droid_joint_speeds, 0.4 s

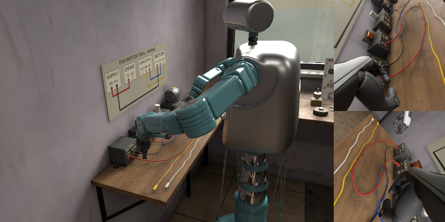R joints 62 44 -87 123 37 -51 17, 398 -74 77, 22 -6 -97, 40 92 4, 7, tips 18 31 106, 18 63 108, 6 43 74. L joints 64 83 -84 115 78 -34 -25, 411 353 88, 13 16 -98, -60 80 6, 7, tips 18 -31 106, 18 -63 108, 6 -43 74. Torso joints 374. Base. Camera -126 1177 699, 41 -83 -38, -90 -43 -5

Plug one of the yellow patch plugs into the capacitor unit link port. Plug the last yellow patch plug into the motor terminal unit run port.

[-0.26, 0.34, 0.08, 0.39, -0.59, -0.44, 0.72, 0.92, 0.000, 0.000, 0.000, 0.000, 0.000, 0.000, 0.000, 0.000, 0.000, -0.13, 0.23, -0.02, 0.35, -1.03, -0.08, 1.34, 0.93, 0.000, 0.000, 0.000, 0.000, 0.000, 0.000, 0.000, 0.000, 0.000, 0.001, 0.000, 0.000, 0.000]
